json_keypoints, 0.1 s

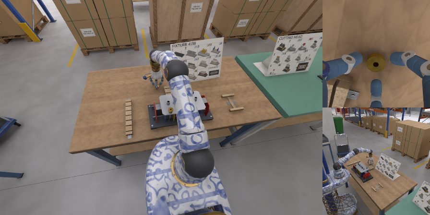R 671 53 30, -1 -1 -100, 98 -18 -1, 46, tips 0 -31 147, 27 15 147, -27 16 147. Base. Camera 9 138 714, 54 -10 -83, -18 -98 0
{"arm": {"points": [672.2, 53.7, 150.4, 638.8, 58.9, 30.6, 703.8, 47.2, 30.2], "thumb": [0.0, -30.9, 146.7], "index": [26.9, 15.5, 146.7], "middle": [-26.9, 15.6, 146.6]}, "base": [0.0, 0.0, 0.000]}

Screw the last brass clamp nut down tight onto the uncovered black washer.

{"arm": {"points": [671.8, 52.8, 136.1, 638.9, 58.0, 16.2, 703.7, 46.3, 16.0], "thumb": [0.0, -31.0, 146.7], "index": [26.1, 15.0, 146.7], "middle": [-27.1, 15.6, 146.6]}, "base": [0.0, 0.1, 0.000]}
